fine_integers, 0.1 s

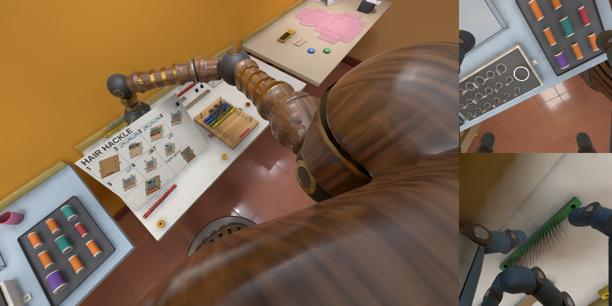R 726 3 56, 0 0 -100, 98 20 0, 0, tips 0 -30 179, 70 0 179, 0 -26 114, -70 0 179. L 413 621 335, 0 0 -100, 50 -87 0, 195, tips 0 110 179, 110 0 179, 0 -110 179, -110 0 179. Base. Camera 90 -33 767, 40 -27 -88, -56 -83 0
72574,337,5569,-19841,-24299,9,0,0,-2978,17852,6994,-15,17874,3,-2591,11353,-6990,-14,17918,41337,62127,33549,30319,8104,-3,19540,0,10974,17883,10976,-2,17882,0,-10981,17880,-10982,0,17879,0,0,0

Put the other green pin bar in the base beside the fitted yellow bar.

72566,268,5178,-19853,-24306,-4,0,0,-2978,17849,7011,-15,17954,3,-2597,11326,-7019,-14,17934,41319,62141,33567,30317,8104,3,19540,0,10974,17883,10976,-2,17882,0,-10981,17880,-10982,0,17880,-3,-17,-2
